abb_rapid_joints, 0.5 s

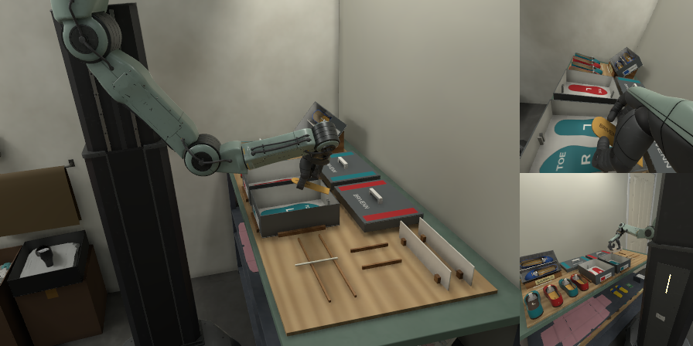R joints -77 29 71 42 -103 -59, 54 539 161, -16 -28 -95, -88 48 1, 21, tips 23 28 128, 22 84 131, 8 53 83, -14 50 74. Torso joints 767. Base. Camera 1217 147 767, -89 19 -41, 25 97 -7
MoveAbsJ [-77.2,29.3,71.5,42.1,-102.7,-59.0], vmax, fine, tool0;
g_MoveTo 20.8;
Set_thumb [22.9,28.2,128.5];
Set_index [22.5,83.6,130.8];
Set_middle [7.8,52.6,83.4];
Set_ring [-13.5,49.6,73.8];
Set_torso [766.6];
Set_base [0.0,0.0,0.0];

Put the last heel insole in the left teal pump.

MoveAbsJ [-79.2,29.7,70.0,43.6,-99.7,-52.6], vmax, fine, tool0;
g_MoveTo 18.0;
Set_thumb [22.3,28.7,127.8];
Set_index [23.1,80.3,129.6];
Set_middle [7.8,52.6,82.4];
Set_ring [-13.5,49.6,73.3];
Set_base [0.1,0.0,0.0];
